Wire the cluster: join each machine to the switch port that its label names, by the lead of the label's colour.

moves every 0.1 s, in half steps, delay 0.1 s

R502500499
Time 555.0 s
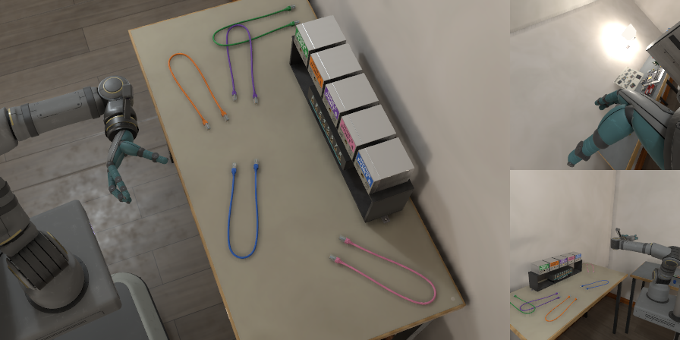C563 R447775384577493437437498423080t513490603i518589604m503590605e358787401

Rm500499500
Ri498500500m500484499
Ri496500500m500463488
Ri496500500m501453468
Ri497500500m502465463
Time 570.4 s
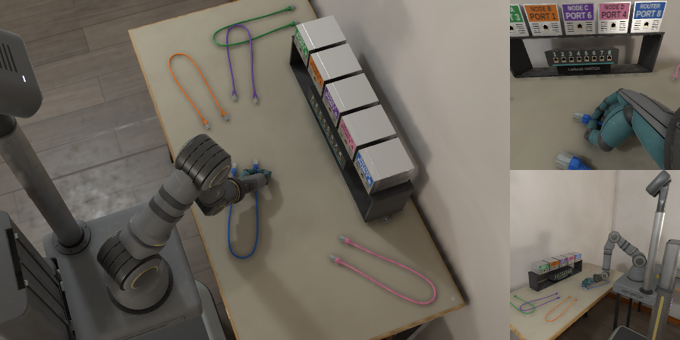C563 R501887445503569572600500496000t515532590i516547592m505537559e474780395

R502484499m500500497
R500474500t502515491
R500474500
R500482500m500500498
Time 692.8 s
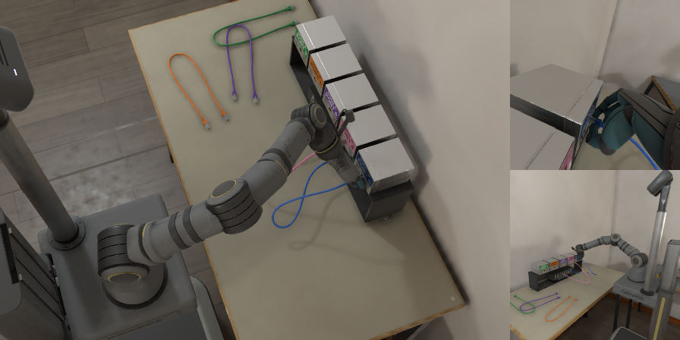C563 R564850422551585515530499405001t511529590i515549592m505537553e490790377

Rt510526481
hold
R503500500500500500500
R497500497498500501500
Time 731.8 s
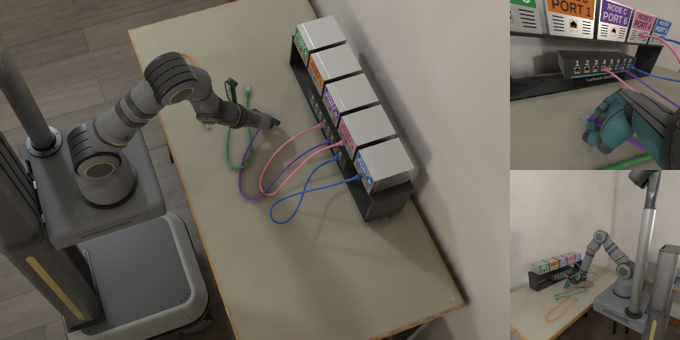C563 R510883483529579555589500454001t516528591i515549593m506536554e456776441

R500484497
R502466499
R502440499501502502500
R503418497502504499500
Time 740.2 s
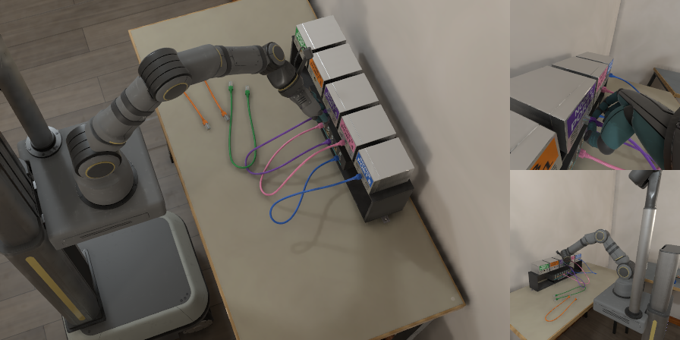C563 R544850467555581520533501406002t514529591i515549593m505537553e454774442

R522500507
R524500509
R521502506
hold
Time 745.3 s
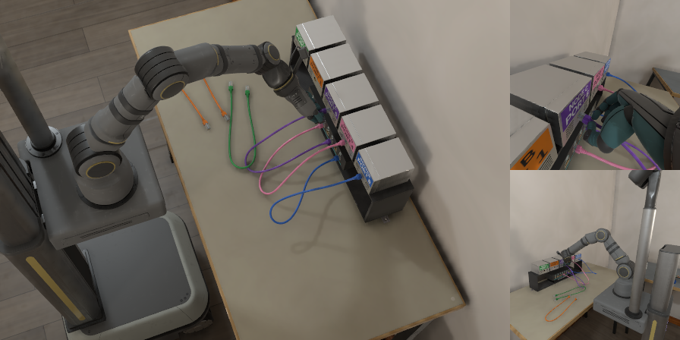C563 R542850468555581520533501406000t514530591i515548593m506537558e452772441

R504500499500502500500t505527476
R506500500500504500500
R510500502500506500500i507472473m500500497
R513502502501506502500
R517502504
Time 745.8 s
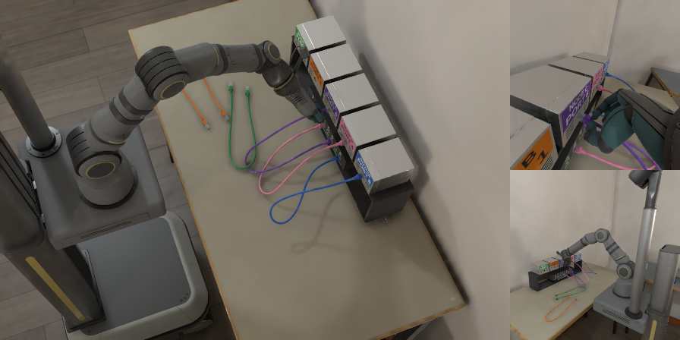C563 R542850468556581519531500405000t514530591i515549593m506537555e453773442

R520502504
R521502506502500499500t506526477i508472473m500501499
R522502507
R524502509
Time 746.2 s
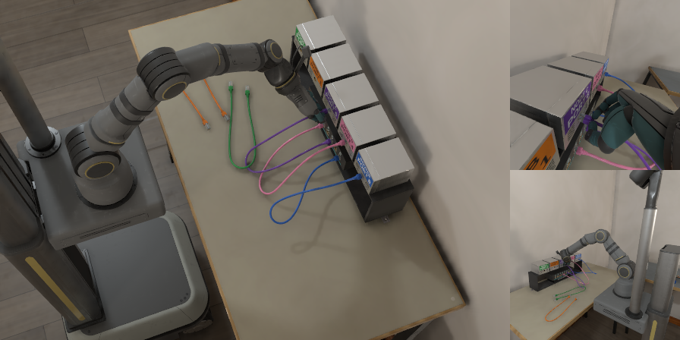C563 R543850468556581518529501404000t513531591i515549593m506537553e454775442

R519502507
hold
R519504507
hold
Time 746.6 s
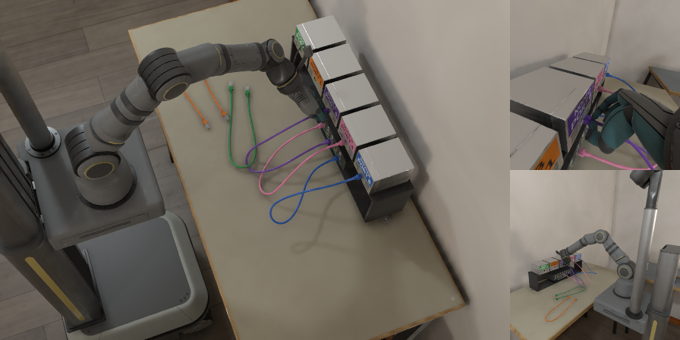C563 R543850468556581518529501404000t513531590i515550593m506538553e454775443

hold
R512504505
R507504502
R500504500
R496504498
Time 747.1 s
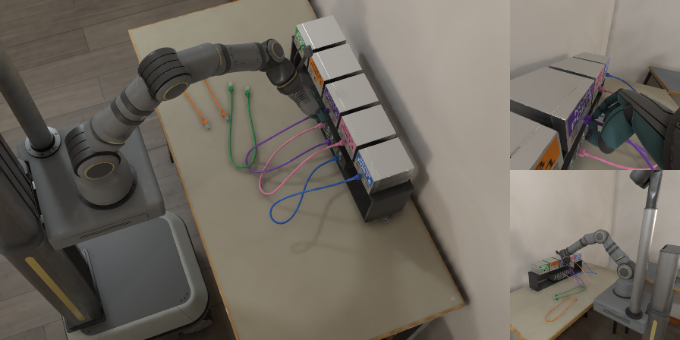C563 R543850468557580518529501404000t513531590i515550593m506538553e454774442

hold
hold
hold
R500502500t505521484i506476481
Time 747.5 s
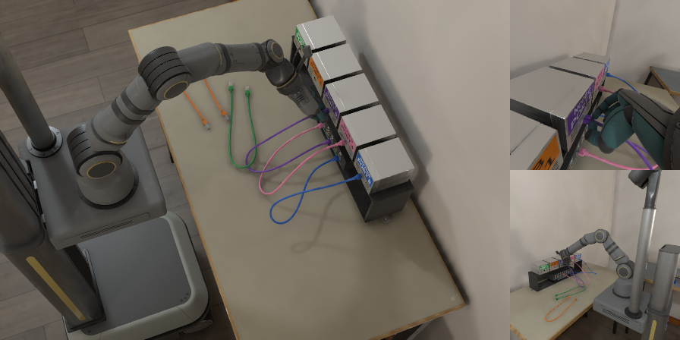C563 R543850468557580518530501405000t513531591i515549593m506538553e453774442

R503500500500500500500t502508495i502490495
R501498502t500499500i500501500
Rt500499500i500502500
R498490501t500498500i500503500
R493480498t500497500i500503500
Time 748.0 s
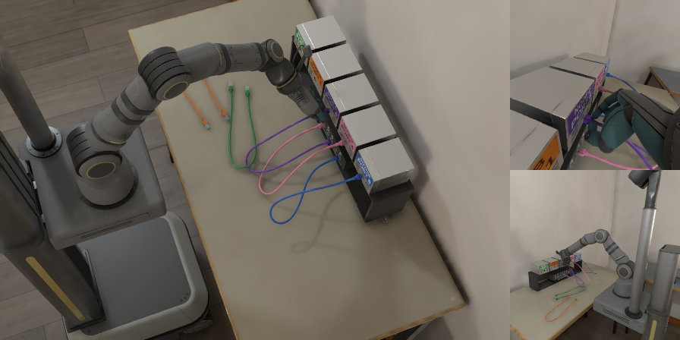C563 R543849468557580518530501405002t513530591i515551593m506538553e453774442

R481462490t500495500i499504500m500500501
R469448482t501496500i500502499m500499505
R455436479t501498500i500500499m500500505
R449434478m500500505
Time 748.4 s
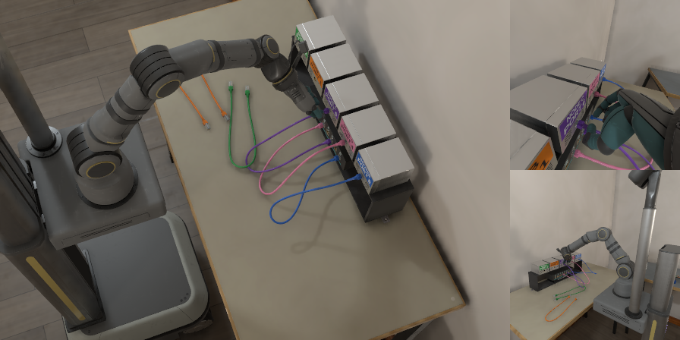C563 R539841466557580519530501405007t514526590i515554592m506537557e447768439

R461452483m500500505
R481474490
hold
hold
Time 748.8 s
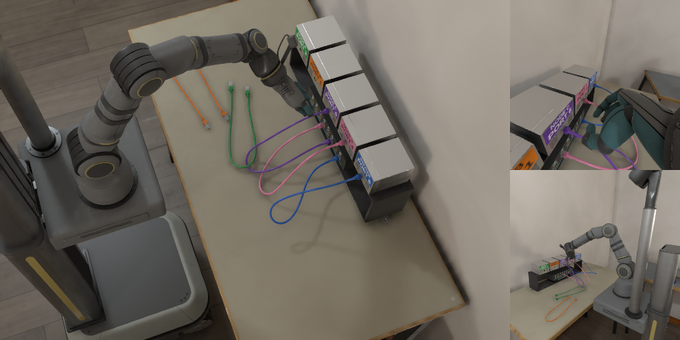C563 R533835464557580519530501405007t514525590i515553592m506537562e442764437

hold
R495500504496496493500t500497500i499503499
R491500508490490485500m500500501
R479502516483480475500
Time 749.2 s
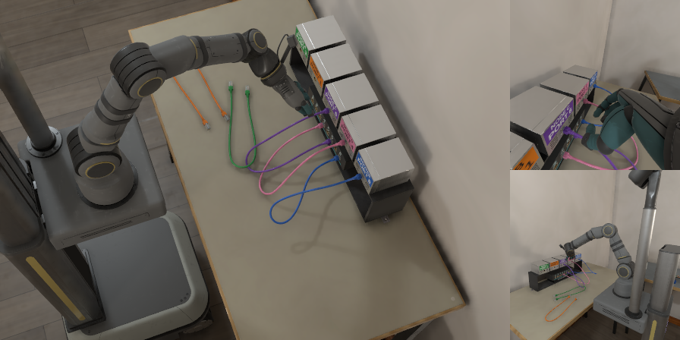C563 R533835465559579518532498405010t514524590i514555591m506537562e441764437

R470502524478472466500i500501500
R456504541478458460500
R444504557481444461500
R435504571488430468500
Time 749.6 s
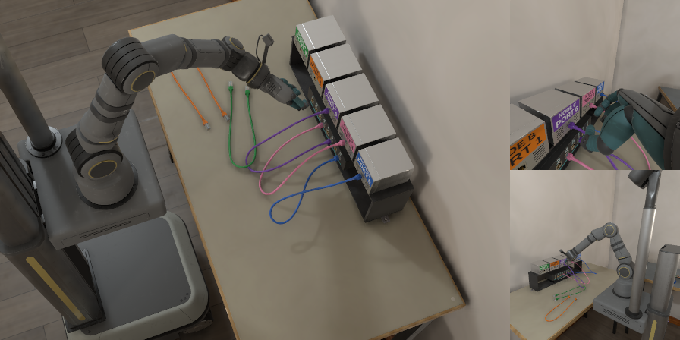C563 R527835471570567524550477416011t514523590i514556591m506537563e436762439

R429508576493424480500
R427526575499422493500
R428550569502426506500
R435584557502432514500
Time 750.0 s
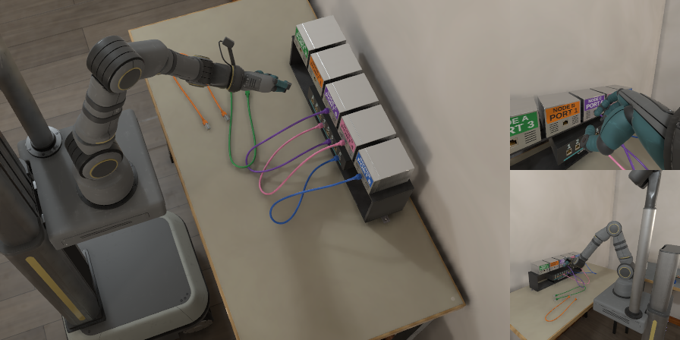C563 R513839485558562552579471447011t514523590i514556591m506537563e431759437

R445608546503440519500
R452624537503446524500
R456628531504448529500
R459620523502452530500
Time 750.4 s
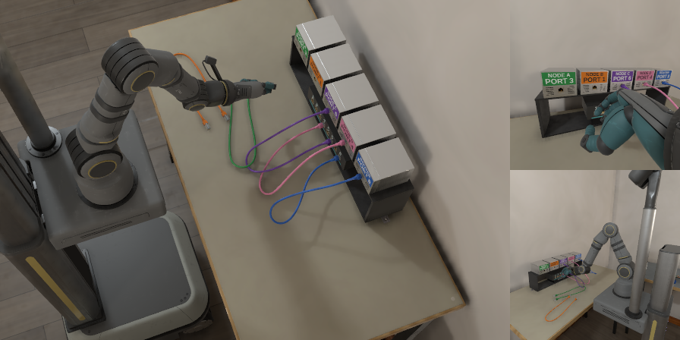C563 R503859493529567568596483477011t514523590i514556591m506537563e441764439

R465606515501458528500
R474582510500468524500
R481560506500476518500
R490534504499486511500
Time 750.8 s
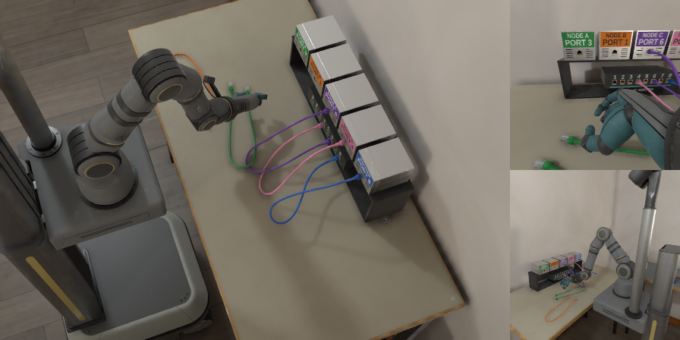C563 R496875496503569572600498498011t514523590i514556591m506537563e453772438

hold
hold
hold
R502512511500496500500
R503524524500492500500
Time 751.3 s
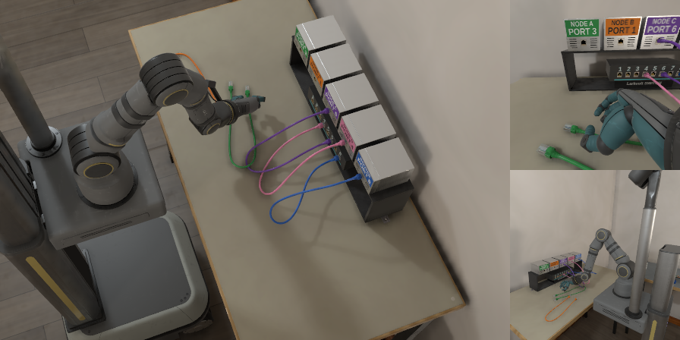C563 R496877496500569572600500501011t514523590i514556591m506537563e455774438

R502540536500490500500
R502546536500490500500
R501544528
R500534518
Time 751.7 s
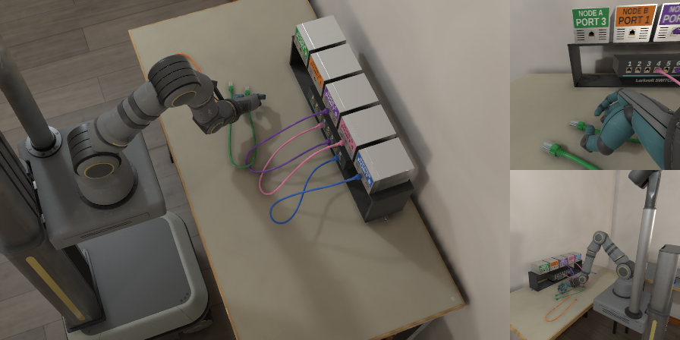C563 R496884502495570572600500507011t514523590i514556591m506537563e460781442

R501520507
hold
hold
Rm499500500
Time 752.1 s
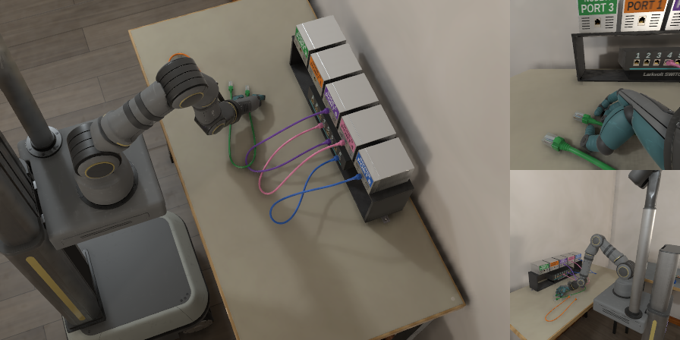C563 R496887504495570572600500507011t514523590i514556591m505537562e461783443

hold
Rt500503500i500498500
Rt500505500i500495500
hold
Ri501495500
Ri501495500
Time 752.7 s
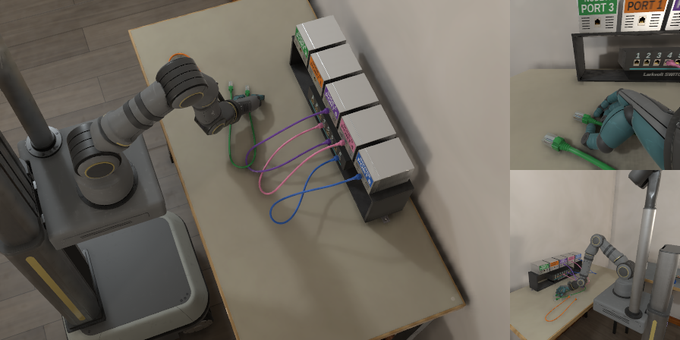C563 R496888504495570572600500507005t515526590i515553592m505536562e461783443

Ri501495500
Rt500502500i500495500
Rt500502500i500495500
Rt500504500i499500500
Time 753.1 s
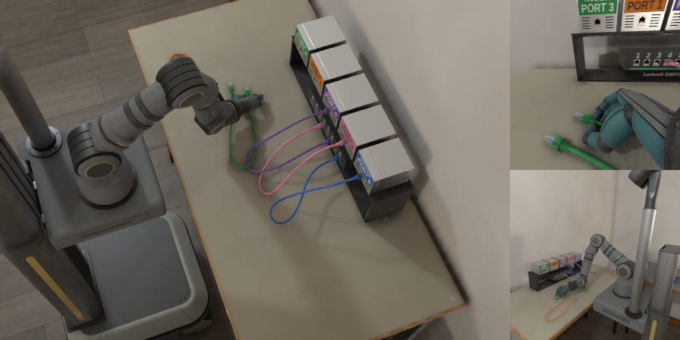C563 R496888504495570572600500507001t515528590i515547592m505536562e461783443

Rt500504500i500501500
Rt500504498i501494497
Rt502515490i504483489m501500498
Rt504524481i506476479
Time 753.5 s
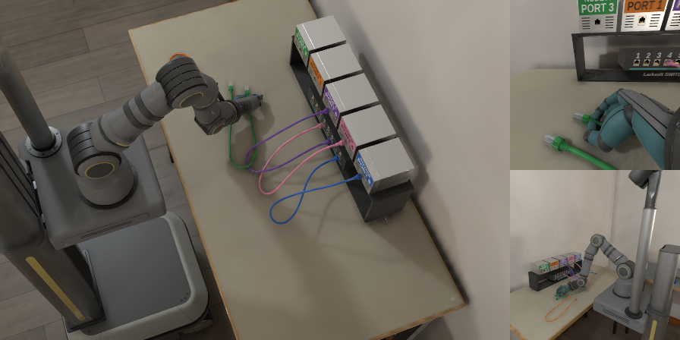C563 R496888504495570572600500507000t515530590i515546592m505536562e461783443

Rt505527478i507474476m500500497
R500498500m500500497
R500494500t504526480i506475478
R500488500t505528476i507473474m500500497
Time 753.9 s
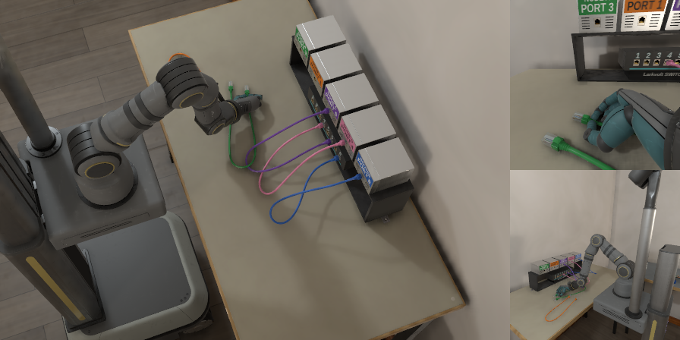C563 R496887504495570572600500507000t515531591i516546592m505537558e461783443

R500478500t504526480i506475477
R502472499t503523483i505477481m500500497
R502478499t503519487i505480485
Rt502516490i504483488m500500498
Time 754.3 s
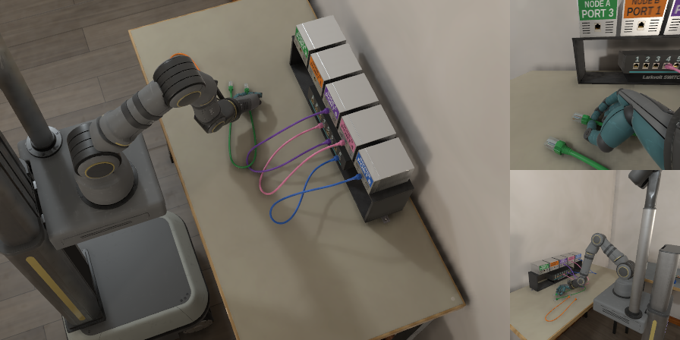C563 R496884504495570572600500507000t515531591i516546593m505537555e459780442

Rm500500498
hold
hold
Rm500501499
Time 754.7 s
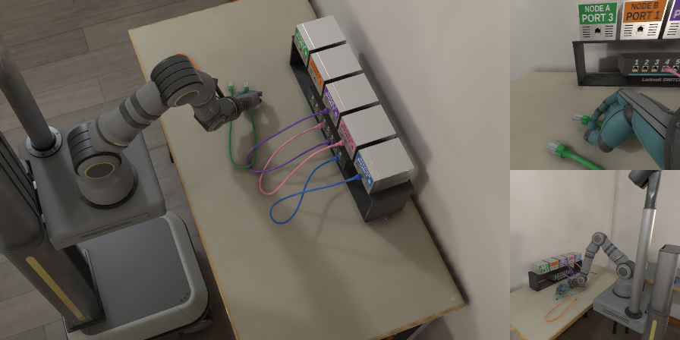C563 R496883504495570572600500507000t515530591i515545593m505537553e459780442

R502490499502504499500
R503474497503510500500
R509452495503520500500
R512430492503530500500
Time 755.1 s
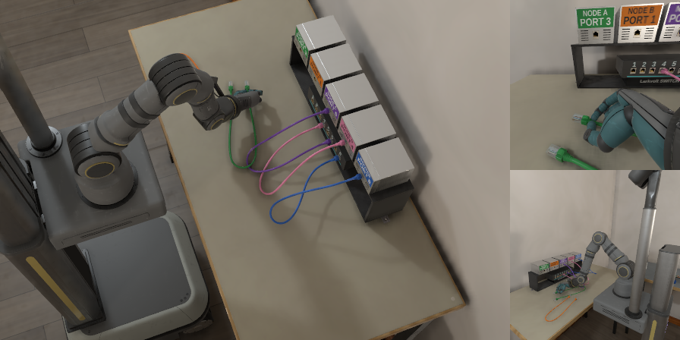C563 R496880503499569573600500502000t515530591i515545593m505538552e456777442

R519408486504544499500
R524390476507556499500
R529384464507566499500t503519487i505481485
R531384454509572498500t503522485i505479483
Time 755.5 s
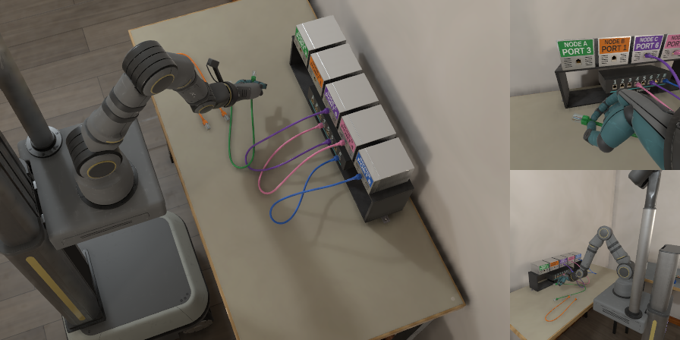C563 R501862500521566572596500472000t515530591i515545593m505538552e442765441

R533388447507576496500t504524482i506477479
R536390441507576496500t505526479i507475476
R538402440506576495500t505528476i507474473
R539418442506578495500t506529475i508473472
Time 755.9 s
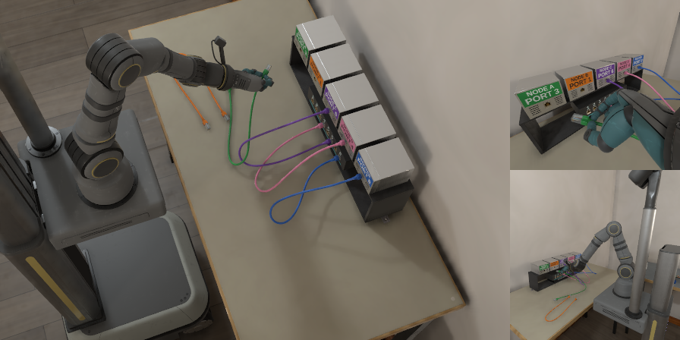C563 R508843490553562558574500433000t514531591i516545593m505538552e429759438

R540446449503578495500
R542474457503578495500i508473471
R540518470503572495500
R535566482502560493500
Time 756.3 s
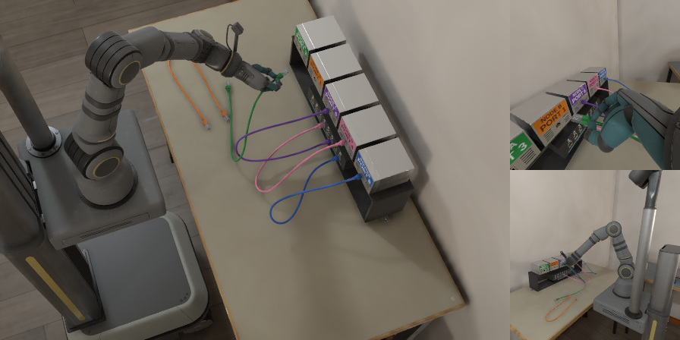C563 R516836481575559530536501407000t514531591i516546593m505538552e433762443

R529606493500546494500t505526478i507474475
R524628500499534496500t504523482i506477479m500501499
R521630500500526497500t503520486i505480483m500501498
R525622492502522499500t503516490i504483488m500501499
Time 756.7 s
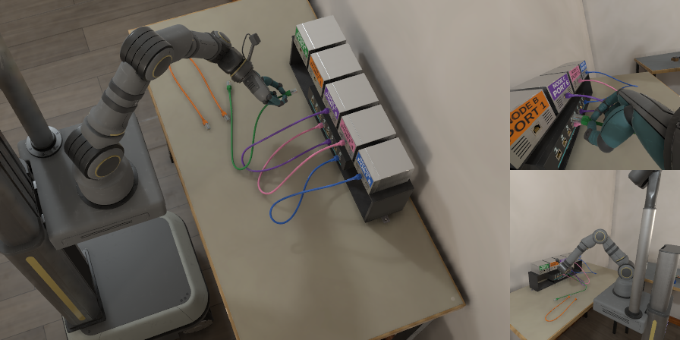C563 R520856480582556510513500401000t514531591i516546593m505538551e446776456

R531600481502516499500t503519487i505481484
R542574469500510497500t504522484i506478481m500499501
R544548469500506494500t504524482i506477479
R545530479502506493500t503521485i505479482
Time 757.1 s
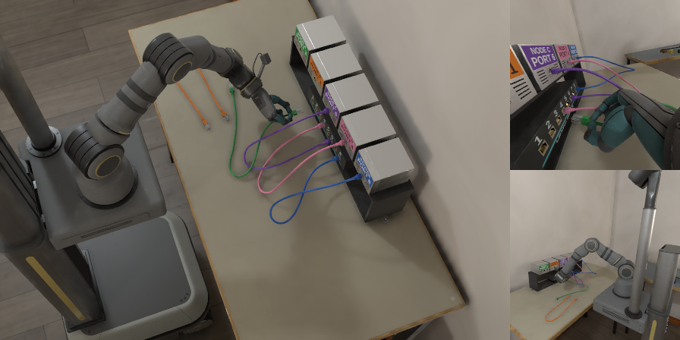C563 R527871476584555504504500400000t514531591i515545593m505538552e454788461

R536518492503506492500t503517489i504482487
R528512499502506493500t503517490i504483488
R518508503500504494500
hold
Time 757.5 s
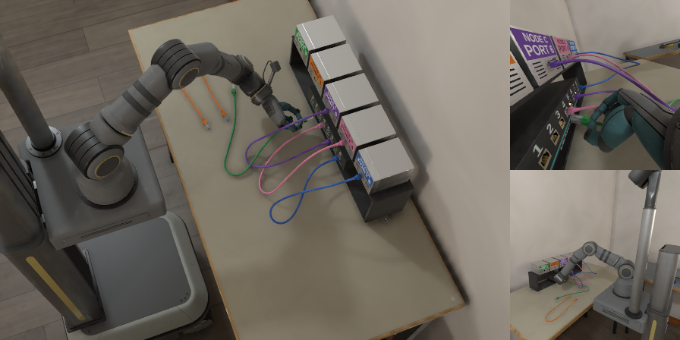C563 R533874475586551501501501400000t514530591i515545593m505538552e456794462

R503500500
hold
hold
hold
R508498501504504507500
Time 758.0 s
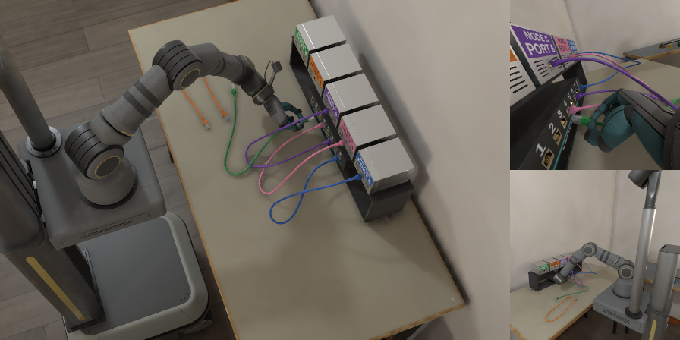C563 R533874475586551501500501400000t514530592i515545593m505538552e456794462

R514496501506506513500
R517496501506506513500
R517498501504504507500
R513498502
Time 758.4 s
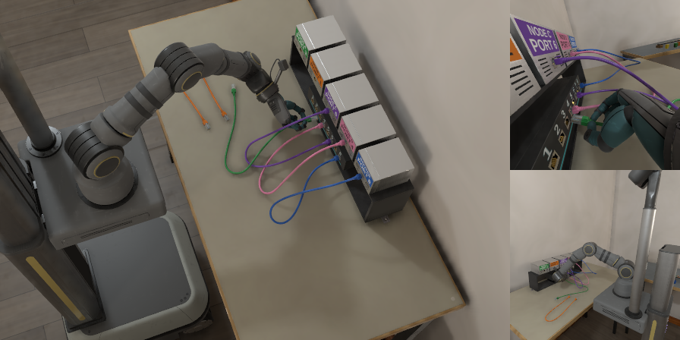C563 R535874475583556500497504400000t514530592i515545593m505538552e458795461

R511500504
hold
R504500499
hold
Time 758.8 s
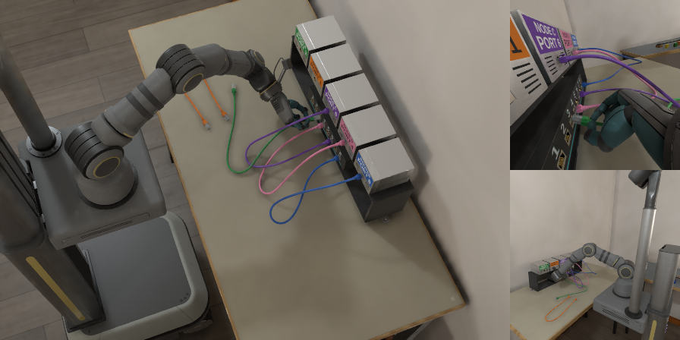C563 R537874476583556499497504400000t514530592i515545593m505538552e458796461

R502498499
hold
hold
hold
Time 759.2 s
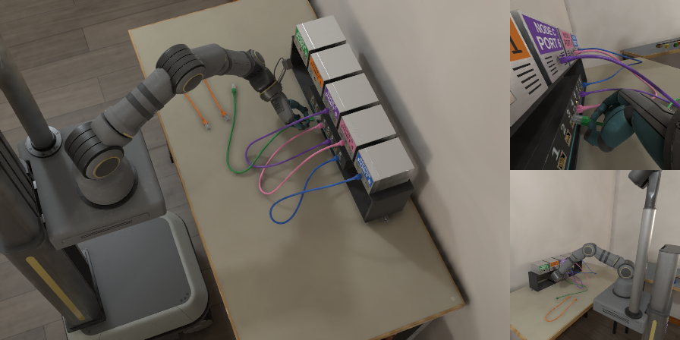C563 R537874476583556499497504400000t514530592i515545593m505538552e458796461

R503500500
hold
hold
Rt503520487i505481484m500500501
Rt504522484i506479481
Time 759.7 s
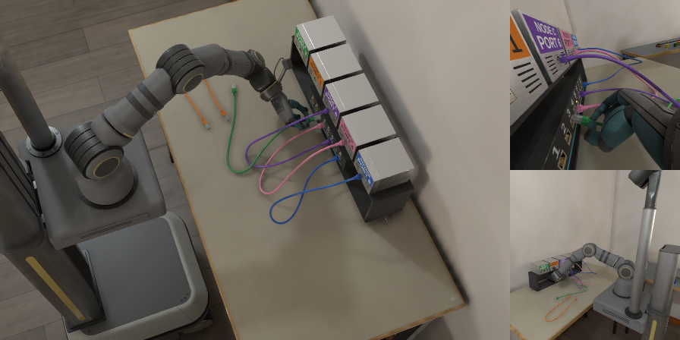C563 R537874476583556499497504400000t514530591i515545593m505538552e458796461

Rt504525482i506477479
Rt505528477i507474474
Rt506529474i508473470
hold
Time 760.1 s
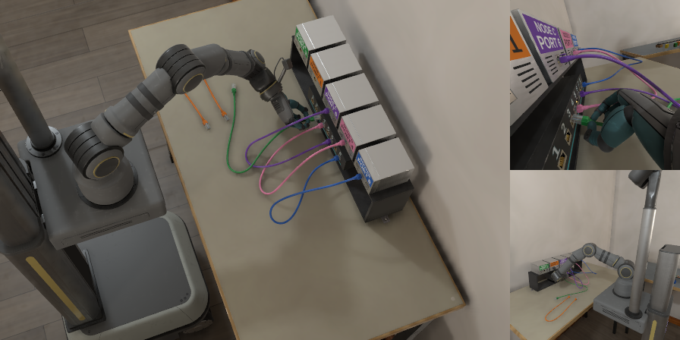C563 R537874476583556499497504400000t514531591i516546594m505538553e458796461

R502500499t506529474
R502502499
R501506502
R501508502t505526478i507474474
